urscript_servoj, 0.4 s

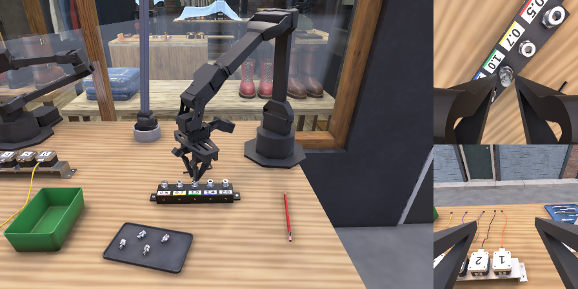R joints -72 -69 164 75 77 86, 268 -488 210, 96 10 -28, 12 -99 4, 66. L joints 41 5 115 0 60 173, 320 243 68, 1 0 -100, -75 -66 -1, 21. Camera 889 355 476, -87 -9 -48, -10 99 1
servoj([-1.2495, -1.2029, 2.8582, 1.3048, 1.3404, 1.5075]) # right
rq_move(0) # right
servoj([0.7217, 0.0865, 2.0078, -0.0074, 1.0450, 3.0182]) # left
rq_move(175) # left

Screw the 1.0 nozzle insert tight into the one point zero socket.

servoj([0.7199, 0.0865, 2.0079, -0.0019, 1.0450, 3.0088]) # left
rq_move(228) # left
